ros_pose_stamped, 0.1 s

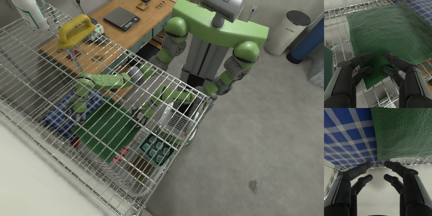R 722 -517 1187, 60 -20 -78, 31 95 0, 28, tips 18 -22 147, 18 22 147, -18 22 147, -18 -22 147. L 566 -223 1141, 58 -42 -70, -59 -81 0, 28, tips 18 22 147, 18 -22 146, -18 -22 147, -18 22 147. Camera 899 29 2078, -46 -14 -88, -41 91 7
right_pose: {position: {x: 0.7218, y: -0.5169, z: 1.1870}, orientation: {x: 0.148, y: 0.932, z: -0.053, w: 0.328}}
right_gripper: {position: 0.0277}
right_thumb: {thumb_x: 0.0184, thumb_y: -0.0219, thumb_z: 0.1466}
right_index: {index_x: 0.0184, index_y: 0.0218, index_z: 0.1468}
right_middle: {middle_x: -0.0184, middle_y: 0.0218, middle_z: 0.1468}
right_ring: {ring_x: -0.0184, ring_y: -0.0218, ring_z: 0.1468}
left_pose: {position: {x: 0.5655, y: -0.2235, z: 1.1411}, orientation: {x: 0.877, y: -0.284, z: 0.369, w: 0.119}}
left_gripper: {position: 0.0278}
left_thumb: {thumb_x: 0.0184, thumb_y: 0.0220, thumb_z: 0.1467}
left_index: {index_x: 0.0184, index_y: -0.0217, index_z: 0.1461}
left_middle: {middle_x: -0.0184, middle_y: -0.0215, middle_z: 0.1466}
left_ring: {ring_x: -0.0184, ring_y: 0.0218, ring_z: 0.1468}

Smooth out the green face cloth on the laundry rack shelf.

right_pose: {position: {x: 0.7220, y: -0.5170, z: 1.1869}, orientation: {x: 0.148, y: 0.932, z: -0.053, w: 0.328}}
right_gripper: {position: 0.0274}
right_thumb: {thumb_x: 0.0184, thumb_y: -0.0217, thumb_z: 0.1463}
right_index: {index_x: 0.0184, index_y: 0.0224, index_z: 0.1466}
right_middle: {middle_x: -0.0184, middle_y: 0.0224, middle_z: 0.1466}
right_ring: {ring_x: -0.0184, ring_y: -0.0224, ring_z: 0.1466}
left_pose: {position: {x: 0.5555, y: -0.2066, z: 1.1362}, orientation: {x: 0.879, y: -0.284, z: 0.365, w: 0.118}}
left_gripper: {position: 0.0276}
left_thumb: {thumb_x: 0.0184, thumb_y: 0.0220, thumb_z: 0.1460}
left_index: {index_x: 0.0184, index_y: -0.0221, index_z: 0.1462}
left_middle: {middle_x: -0.0184, middle_y: -0.0221, middle_z: 0.1462}
left_ring: {ring_x: -0.0184, ring_y: 0.0219, ring_z: 0.1471}
